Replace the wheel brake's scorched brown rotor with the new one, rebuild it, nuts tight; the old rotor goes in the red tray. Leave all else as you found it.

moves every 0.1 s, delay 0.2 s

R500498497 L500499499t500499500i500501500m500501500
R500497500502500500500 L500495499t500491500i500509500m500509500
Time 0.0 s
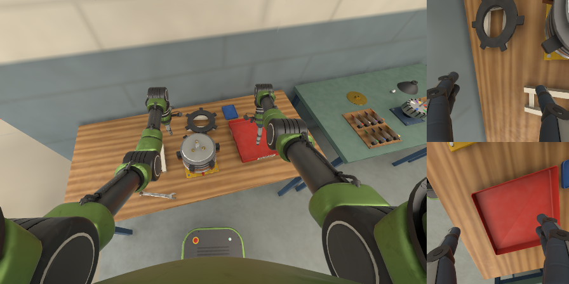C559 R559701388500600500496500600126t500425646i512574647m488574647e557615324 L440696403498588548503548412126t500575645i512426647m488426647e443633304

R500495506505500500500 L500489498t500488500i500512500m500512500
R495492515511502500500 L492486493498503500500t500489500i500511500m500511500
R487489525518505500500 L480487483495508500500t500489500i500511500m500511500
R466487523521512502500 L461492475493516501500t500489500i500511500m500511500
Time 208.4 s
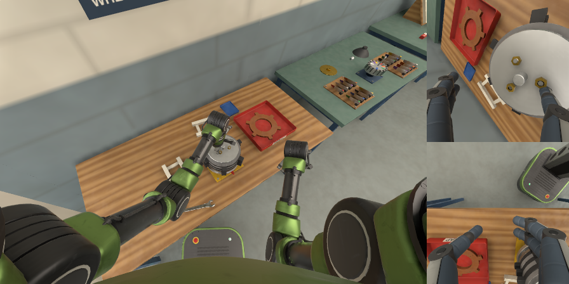C559 R592700338500600500421500438052t500465645i512534646m488534647e556658245 L514697374526583549462556426126t500581643i512426647m488426647e467646283

L523492479t500495502
L519505477t500501499
L508513484t500503498
L494513491t500504498
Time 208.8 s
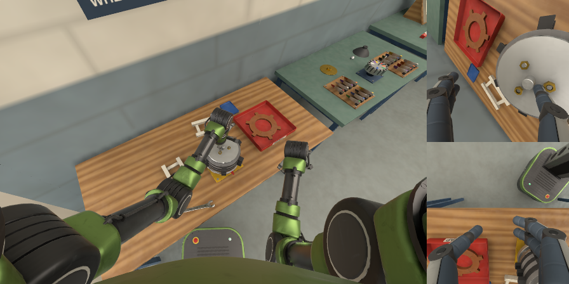C559 R592700337500600500421500438052t500465645i512534646m488534647e555658244 L519693372527582551462557427126t500571647i512426647m488426647e468646281

L484508495
L480503499
L479501503
L481500510
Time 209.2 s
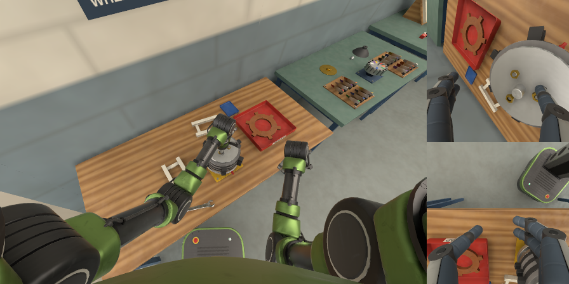C559 R592700337500600500421500438052t500465645i512534646m488534647e555658244 L519697369527582551462558427126t500574646i512426647m488426647e466648279

L486500516t500499501
L495500519
L503499518t500494503
L506492514t500491504
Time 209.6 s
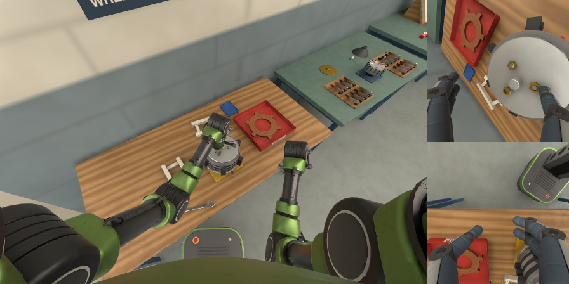C559 R592700338500600500421500438052t500465645i512534646m488534647e555658245 L514697372526583550463556426126t500582643i512426647m488426647e466647281

L508485508t500489505
L516485494t500489505
L523492479
L519504477t500501500
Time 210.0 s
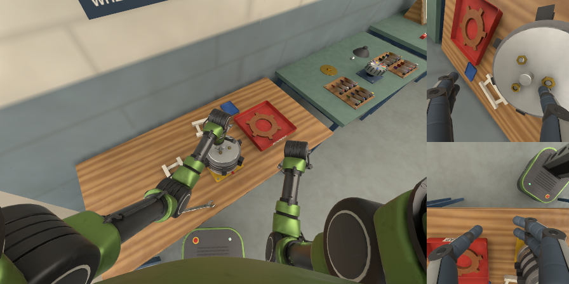C559 R592700337500600500421500438052t500465645i512534646m488534647e555658244 L515695375526582550461557427126t500574646i512426647m488426647e468645283

L508512483t500503499
L494512491t500503498
L484508496t500502499
L480503499
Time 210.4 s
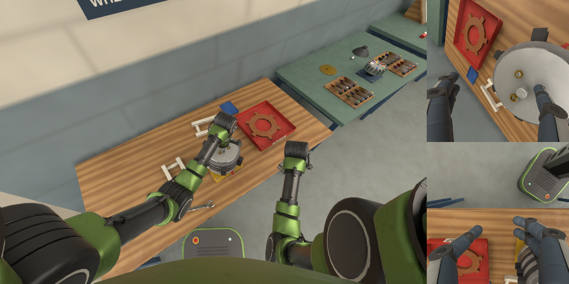C559 R592700337500600500421500438052t500465645i512534646m488534647e555658244 L520696370526582551462557428126t500574647i512426647m488426647e467647280

L479501503
L480500509t500503499
L484500516
L494501519t500497501
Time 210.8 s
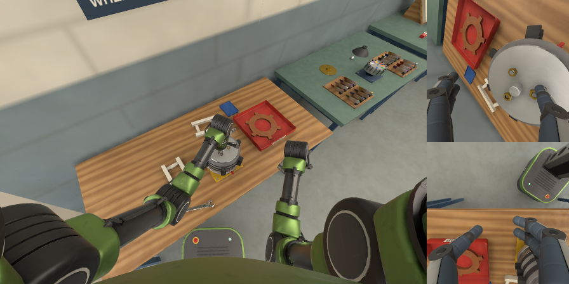C559 R591700338500600500421500438052t500465645i512534646m488534647e554658245 L515697369527582550463557426126t500577645i512426647m488426647e464648279

L503499518t500494502
L506492514t500492503
L506485510t500490504
L505483505t500490504
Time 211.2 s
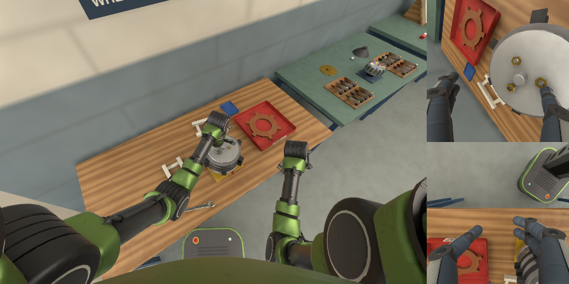C559 R592700338500600500421500438052t500465645i512534646m488534647e556658244 L514697374526583549462556426126t500581643i512426647m488426647e467646283

Lt500495502
L500494499t500501500
Lt500503499
hold
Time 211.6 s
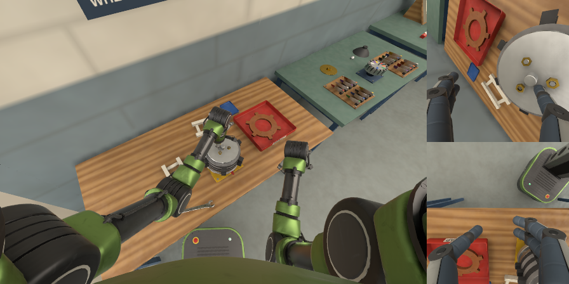C559 R591700337500600500421500438052t500465645i512534646m488534647e554658244 L515693376527582551462557427126t500572646i512426647m488426647e467645284

hold
Lt500501500
L501500497
L511501487
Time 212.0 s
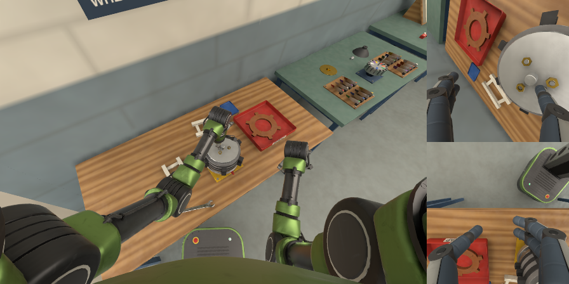C559 R592700337500600500421500438052t500465645i512534646m488534647e555658244 L515693376527582551462557427126t500575645i512426647m488426647e467645284

L520503477
L518508477
L508513484
L494513491
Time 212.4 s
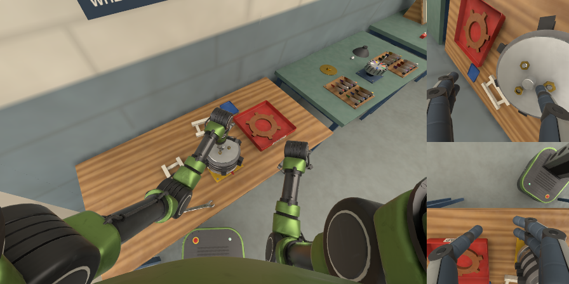C559 R592700337500600500421500438052t500465645i512534646m488534647e555658244 L520694371527582551462557428126t500575646i512426647m488426647e468646281

L485508495
L480503499
L479501502
L480501510
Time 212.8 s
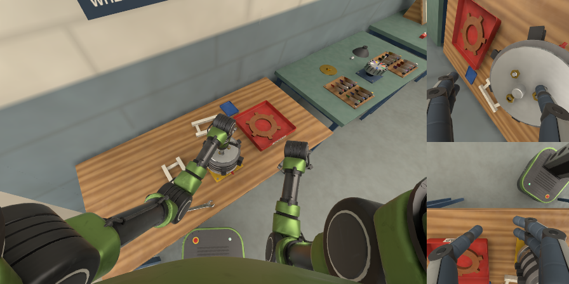C559 R592700337500600500421500438052t500465645i512534646m488534647e555658244 L518697369527582551462558427126t500574646i512426647m488426647e466648279

L486500516
L495500519
L504499518t500494503
L507492514t500492503
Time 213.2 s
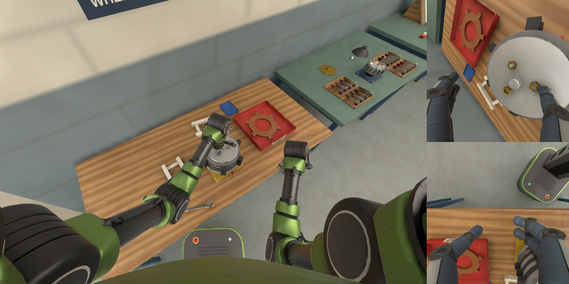C559 R592700338500600500421500438052t500465645i512534646m488534647e555658245 L514697372526583550463556426126t500581643i512426647m488426647e466647281

L508485508t500490504
L516485493t500490504
L522492479t500496502
L518504477t500501500
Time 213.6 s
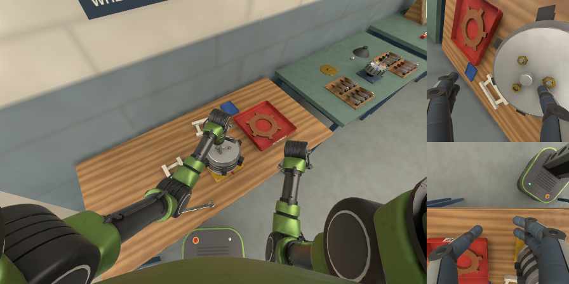C559 R592700337500600500421500438052t500465645i512534646m488534647e555658244 L515695375526582550461557427126t500574646i512426647m488426647e468645283

L507512484t500503499
L494512491t500503499
L485508495
L481503499
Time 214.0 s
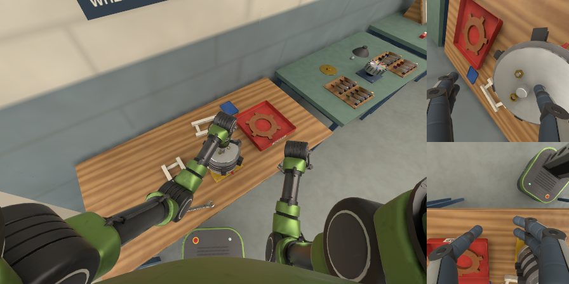C559 R592700337500600500421500438052t500465645i512534646m488534647e555658244 L520696370526582551462557428126t500573646i512426647m488426647e467647280

L479502502
L480501509t500503499
L484501516t500501499
L494501519t500497501
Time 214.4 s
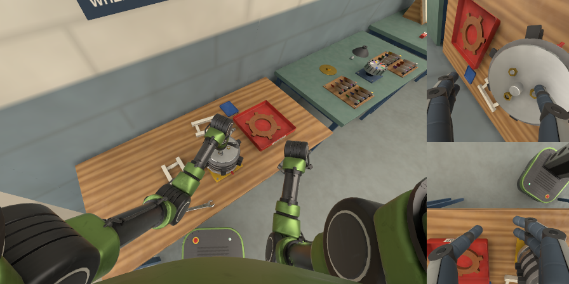C559 R591700338500600500421500438052t500465645i512534646m488534647e554658245 L515697369527582550463557426126t500577645i512426647m488426647e464648279

L503499518t500495502
L507492514t500493503
L508485508t500491504
L516485493t500491504
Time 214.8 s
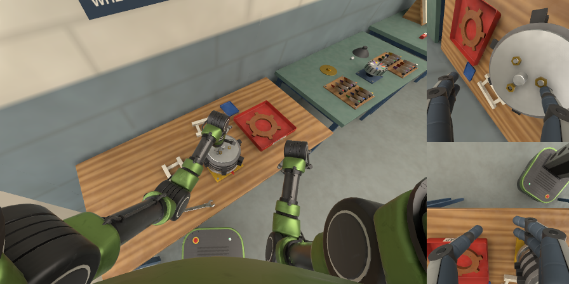C559 R592700338500600500421500438052t500465645i512534646m488534647e556658245 L514697374526583549462556426126t500581642i512426647m488426647e467646283

L523492480
L519504477t500499501
L508512484t500502499
L494512491
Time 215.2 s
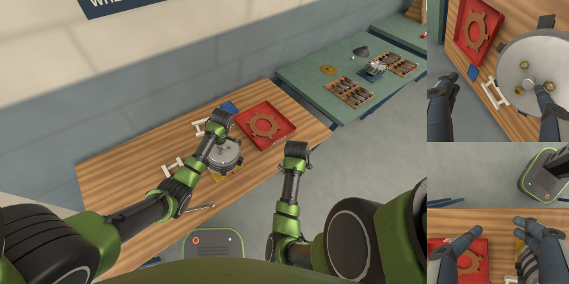C559 R592700337500600500421500438052t500465645i512534646m488534647e555658244 L519694371527582551462557427126t500572647i512426647m488426647e468646281

L485508495
L480503499
L479502502
L479501509t500505499
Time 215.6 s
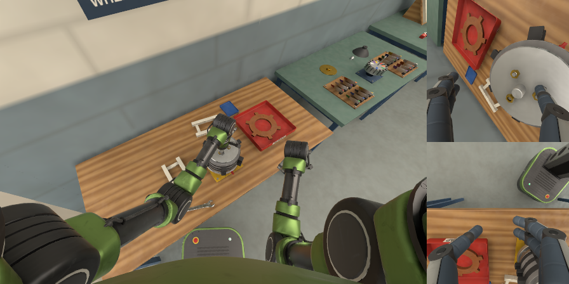C559 R592700337500600500421500438052t500465645i512534646m488534647e555658244 L519696369527582551462558427126t500572646i512426647m488426647e466648279

L482503515t500507498
L490505519t500506498
L499504519
L505496515
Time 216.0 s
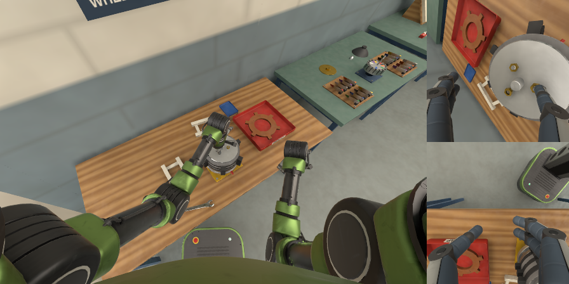C559 R591700338500600500421500438052t500465645i512534646m488534647e554658246 L513696372527583550463556426126t500577645i512426647m488426647e465647283

L507486510t500495502
L505484503t500494502
hold
L499494498
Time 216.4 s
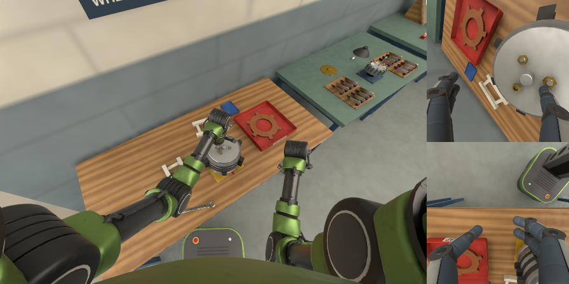C559 R592700337500600500421500438052t500465645i512534646m488534647e555658243 L515695375527583550462557427126t500578644i512426647m488426647e468645283

L498497499
hold
hold
hold
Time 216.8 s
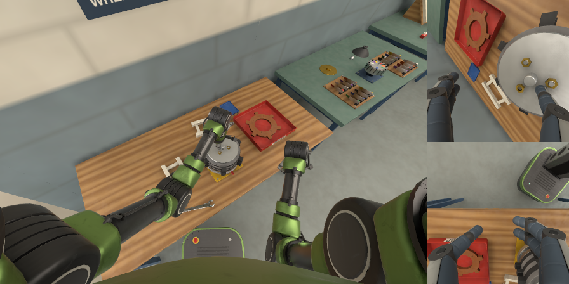C559 R592700337500600500421500438052t500465645i512534646m488534647e555658244 L515693376527582551462557427126t500575645i512426647m488426647e467645284

L500494499
L500488498500502500500
L500485495499512501500
L501486493497523502500
